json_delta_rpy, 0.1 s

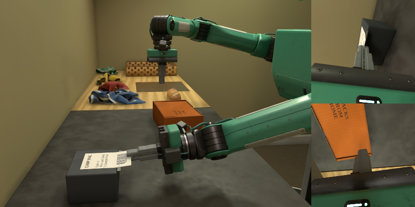R 693 -39 179, 0 0 -100, 100 1 0, 0. L 846 381 81, 99 -6 -13, -13 1 -99, 0. Base. Camera 885 963 382, -16 -95 -28, -99 16 0

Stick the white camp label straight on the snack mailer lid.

{"left": {"position": {"x": -0.3, "y": 0.0, "z": 6.0}}}
